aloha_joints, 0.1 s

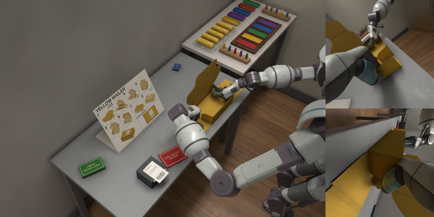R joints 29 51 -31 116 25 -28 -53, 677 -240 34, 85 -20 -49, 18 98 -10, 0, tips 22 48 152, 31 67 155, 6 63 153. L joints 64 35 -46 89 91 -75 -68, 688 86 55, 5 -15 -99, 18 97 -14, 0, tips 22 -50 151, 29 -68 153, 6 -69 153. Torso joints 483. Base. Camera 242 1212 1528, 33 -57 -75, -87 -50 0
[1.121, 0.605, -0.809, 1.548, 1.582, -1.316, -1.189, 0.00, 0.022, -0.050, 0.151, 0.029, -0.068, 0.153, 0.006, -0.069, 0.153, 0.500, 0.883, -0.544, 2.023, 0.442, -0.497, -0.930, 0.00, 0.022, 0.048, 0.152, 0.031, 0.067, 0.155, 0.006, 0.063, 0.153, 0.483, 0.000, 0.000, 0.000]

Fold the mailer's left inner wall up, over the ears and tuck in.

[1.124, 0.603, -0.810, 1.543, 1.582, -1.317, -1.191, 0.00, 0.024, -0.068, 0.144, 0.029, -0.055, 0.148, 0.006, -0.064, 0.151, 0.473, 0.862, -0.534, 1.997, 0.392, -0.439, -0.947, 0.00, 0.025, 0.076, 0.140, 0.029, 0.047, 0.146, 0.006, 0.059, 0.150, 0.483, 0.000, 0.000, 0.000]
